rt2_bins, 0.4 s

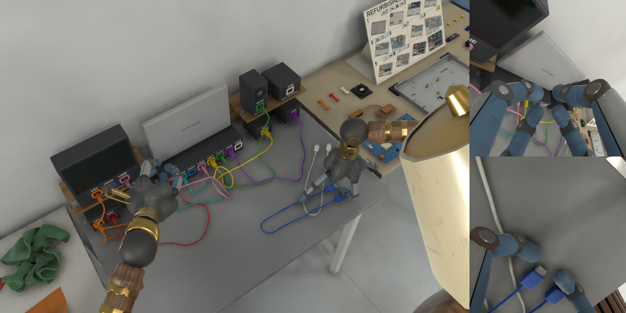R 550 -371 0, 0 0 -100, -99 16 0, 31, tips 0 -25 163, 146 0 157, 0 25 163, -146 0 157. L 754 151 289, 79 -53 -31, 38 2 93, 24, tips 0 22 179, 21 0 178, 0 -22 178, -22 0 178. Base. Camera 87 302 1184, 52 -31 -80, -56 -83 -5

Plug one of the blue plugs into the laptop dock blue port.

0 128 128 128 128 128 128 210 128 128 128 128 128 128 128 129 128 128 128 128 122 118 136 109 128 125 223 128 128 128 128 128 128 128 128 128 128 128 128 128 128 128
